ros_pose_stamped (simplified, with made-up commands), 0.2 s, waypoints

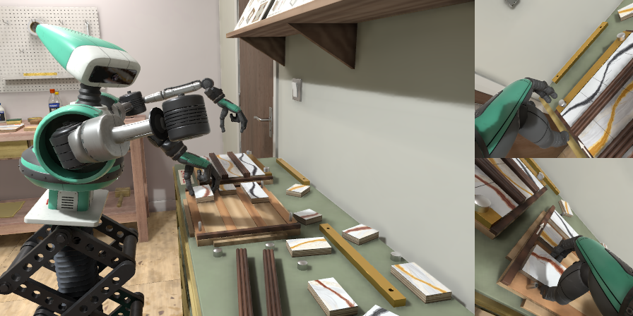R 382 -36 60, 8 -13 -99, 100 1 8, 51, tips 15 14 124, 24 80 125, 7 80 125, -10 43 56, -22 42 51. L 571 407 170, 0 0 -100, -95 30 0, 64, tips 15 -7 124, 24 -87 126, 6 -86 125, -10 -40 66, -21 -39 60. Base. Camera 258 -1189 463, 20 95 -25, 98 -21 -2
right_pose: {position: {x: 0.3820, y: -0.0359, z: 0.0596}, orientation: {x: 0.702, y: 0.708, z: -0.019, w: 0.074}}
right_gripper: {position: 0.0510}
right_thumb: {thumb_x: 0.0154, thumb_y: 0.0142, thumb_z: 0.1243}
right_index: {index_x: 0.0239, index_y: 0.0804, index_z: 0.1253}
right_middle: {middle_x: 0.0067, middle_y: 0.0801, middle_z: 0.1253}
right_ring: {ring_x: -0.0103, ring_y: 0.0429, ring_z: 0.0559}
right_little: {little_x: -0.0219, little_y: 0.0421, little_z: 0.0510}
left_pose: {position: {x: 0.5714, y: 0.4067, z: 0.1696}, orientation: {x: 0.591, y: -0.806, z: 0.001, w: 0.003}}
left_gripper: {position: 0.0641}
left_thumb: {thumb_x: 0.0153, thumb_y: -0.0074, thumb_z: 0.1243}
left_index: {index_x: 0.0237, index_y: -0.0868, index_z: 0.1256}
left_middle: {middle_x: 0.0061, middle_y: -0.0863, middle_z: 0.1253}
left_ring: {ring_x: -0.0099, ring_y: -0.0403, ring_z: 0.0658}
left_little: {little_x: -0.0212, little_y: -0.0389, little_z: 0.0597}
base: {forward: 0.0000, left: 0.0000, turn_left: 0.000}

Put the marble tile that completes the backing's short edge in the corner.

right_pose: {position: {x: 0.3809, y: -0.0331, z: 0.0566}, orientation: {x: 0.701, y: 0.710, z: -0.038, w: 0.056}}
right_gripper: {position: 0.0370}
right_thumb: {thumb_x: 0.0154, thumb_y: 0.0148, thumb_z: 0.1243}
right_index: {index_x: 0.0239, index_y: 0.0805, index_z: 0.1253}
right_middle: {middle_x: 0.0067, middle_y: 0.0802, middle_z: 0.1253}
right_ring: {ring_x: -0.0106, ring_y: 0.0424, ring_z: 0.0564}
right_little: {little_x: -0.0215, little_y: 0.0421, little_z: 0.0511}
left_pose: {position: {x: 0.5713, y: 0.4068, z: 0.1695}, orientation: {x: 0.591, y: -0.806, z: 0.001, w: 0.003}}
left_thumb: {thumb_x: 0.0153, thumb_y: -0.0071, thumb_z: 0.1243}
left_index: {index_x: 0.0236, index_y: -0.0862, index_z: 0.1256}
left_middle: {middle_x: 0.0061, middle_y: -0.0865, middle_z: 0.1254}
left_ring: {ring_x: -0.0099, ring_y: -0.0404, ring_z: 0.0658}
left_little: {little_x: -0.0210, little_y: -0.0393, little_z: 0.0595}
